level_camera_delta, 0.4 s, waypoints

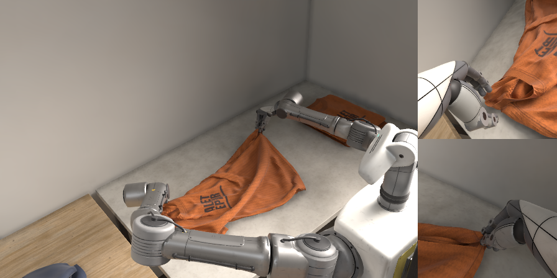R 142 1142 1577, -27 96 -8, -61 -10 78, 0, tips 19 51 134, 27 58 137, 4 50 134, -11 51 132. L -297 1115 1088, -1 100 8, 1 8 -100, 45, tips 14 -20 134, 25 -81 135, 7 -81 135, -12 -82 132. Base. Camera 1195, -5 60 80, 100 8 0

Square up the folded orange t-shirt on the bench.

R500500500500500500500t506539478i491472486m501490494r500501500 L520506482498551500501t500500500m500500500 B500500500
